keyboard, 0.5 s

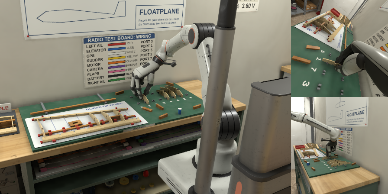R 3 633 1484, -7 100 -3, -94 -8 -34, 0, tips 22 52 177, 34 72 178, 9 75 178, -14 59 84, -31 57 76. Camera 669, 2 40 92, 100 -4 0

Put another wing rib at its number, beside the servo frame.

> d1 r2 q3 l1 z2 thumb -2 -7 1 index 1 4 1 middle 1 4 1
